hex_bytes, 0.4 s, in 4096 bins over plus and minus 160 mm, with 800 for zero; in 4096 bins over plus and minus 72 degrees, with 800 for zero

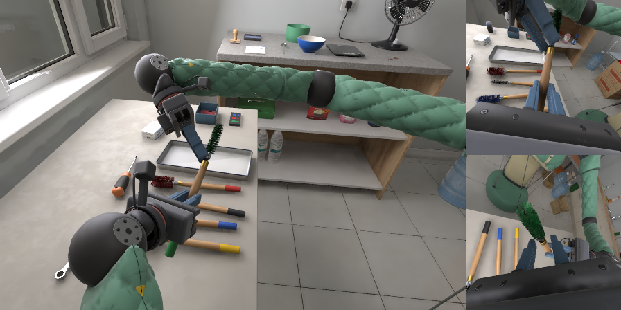R -51 324 439, 53 59 -61, 9 -76 -65, 30. L -69 378 365, 35 42 84, 92 0 -38, 16. Camera 577, 3 59 81, 100 -4 0

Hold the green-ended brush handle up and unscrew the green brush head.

8277918143F280BB66BA7806803804800800800FFF
